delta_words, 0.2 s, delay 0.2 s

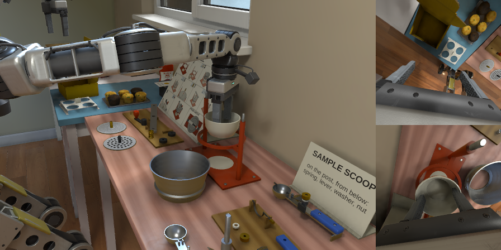R 99 351 862, 0 100 0, -47 0 -88, 66. L -525 195 1404, 0 100 0, 74 0 -67, 110. Base. Camera 494, 0 39 92, 100 -1 0

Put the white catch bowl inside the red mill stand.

R right 1 down 54 near 1 tipaway 0 open 4 L right 0 B500500500
